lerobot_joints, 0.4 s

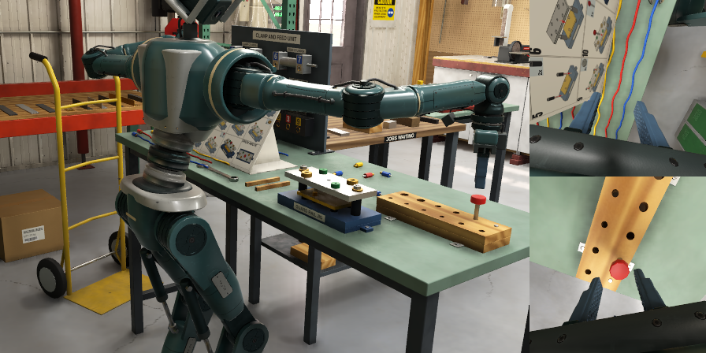R joints 84 75 -76 57 -98 97 -144, 423 -641 135, -1 -3 -100, 81 58 -3, 47. L joints 102 108 -81 139 -77 106 -58, 228 392 181, 0 0 -100, -100 0 0, 50. Torso joints 420. Base. Camera -748 -1394 506, 57 77 -28, 81 -59 3
{"right_j1.pos": 84.4, "right_j2.pos": 75.0, "right_j3.pos": -75.8, "right_j4.pos": 57.4, "right_j5.pos": -97.8, "right_j6.pos": 96.9, "right_j7.pos": -143.9, "right_grip.pos": 43, "left_j1.pos": 101.6, "left_j2.pos": 107.7, "left_j3.pos": -80.9, "left_j4.pos": 138.7, "left_j5.pos": -76.8, "left_j6.pos": 106.0, "left_j7.pos": -57.7, "left_grip.pos": 45, "t1.pos": 420.0, "forward.pos": 0.0, "left.pos": 0.0, "turn_left.pos": 0.0}

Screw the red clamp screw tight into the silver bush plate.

{"right_j1.pos": 83.9, "right_j2.pos": 75.3, "right_j3.pos": -76.1, "right_j4.pos": 57.8, "right_j5.pos": -97.5, "right_j6.pos": 95.9, "right_j7.pos": -143.6, "right_grip.pos": 43, "left_j1.pos": 101.5, "left_j2.pos": 107.7, "left_j3.pos": -81.0, "left_j4.pos": 138.7, "left_j5.pos": -76.9, "left_j6.pos": 106.0, "left_j7.pos": -57.7, "left_grip.pos": 45, "t1.pos": 420.1, "forward.pos": 0.0, "left.pos": 0.0, "turn_left.pos": 0.0}
